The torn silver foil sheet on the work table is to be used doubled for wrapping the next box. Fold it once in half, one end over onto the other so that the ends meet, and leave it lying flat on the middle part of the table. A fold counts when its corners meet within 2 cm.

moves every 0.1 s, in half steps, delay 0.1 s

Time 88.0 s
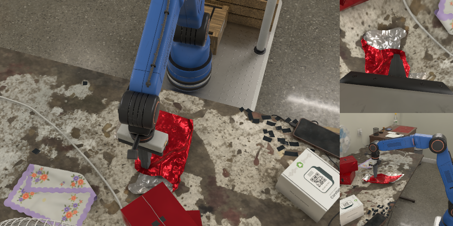C556 R481794400501600499407501537000

R516502495500498500532
R519502493
R519504493500500500526
R521504492
R524504493500500500519
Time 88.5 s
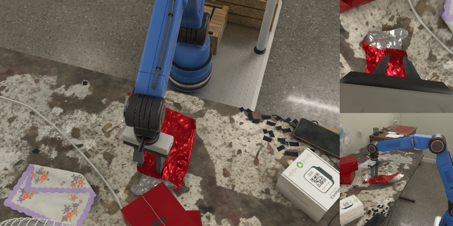C556 R485794399500600500407501537048

R522502494
R522502494
R514502496
hold
hold
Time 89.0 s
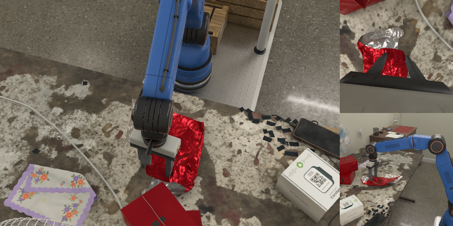C556 R489794397500600500407500537067

hold
hold
hold
R503492501
R503480501
